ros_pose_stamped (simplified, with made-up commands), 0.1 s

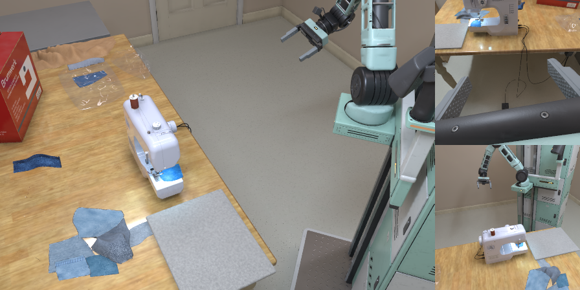R 517 -380 316, 65 63 -43, 74 -64 19, 110. Camera 345 1032 1105, 23 -70 -68, -95 -32 1
pose: {position: {x: 0.5168, y: -0.3799, z: 0.3158}, orientation: {x: -0.746, y: -0.395, z: -0.515, w: 0.148}}
gripper: {position: 0.1100}

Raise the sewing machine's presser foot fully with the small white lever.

pose: {position: {x: 0.5162, y: -0.3804, z: 0.2938}, orientation: {x: -0.746, y: -0.396, z: -0.515, w: 0.147}}
